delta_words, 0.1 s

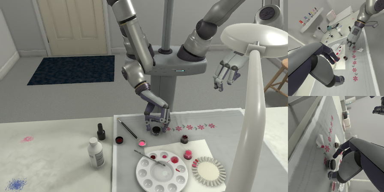R 57 599 583, -8 77 -64, 95 -13 -27, 22, tips 17 20 137, 25 81 138, 6 36 99, -11 30 88. L 300 421 637, -4 100 -4, 81 5 58, 50, tips 17 -19 137, 26 -85 138, 5 -85 138, -11 -30 88. Camera 1372, 1 60 80, 100 -1 0

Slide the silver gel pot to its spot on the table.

R right 0 close 1t500501500i500501500m500500500r500500500 L open 1t500500500i500500500m500500499r500500500
